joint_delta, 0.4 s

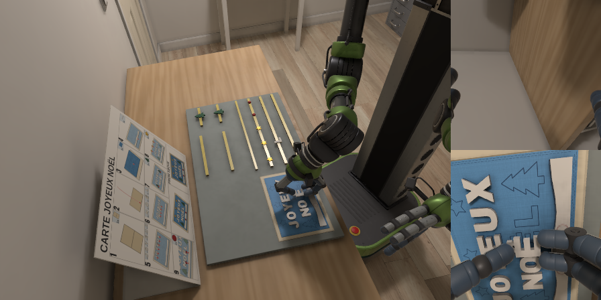R joints -45 25 84 -37 -88 -122, 529 123 31, 2 -2 -100, -94 33 -3, 20, tips 0 -19 130, 12 18 131, -12 18 131. L joints 35 -10 134 18 -99 -31, 492 371 144, 94 -5 -34, -34 2 -94, 126, tips 0 75 145, 12 -74 147, -12 -74 147. Torso joints 611. Base. Camera 869 469 776, -25 -61 -76, -88 47 -9

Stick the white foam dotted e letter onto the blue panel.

R500499498506509502485t500504498i500497499m500497499 Lt500500500 B500500500
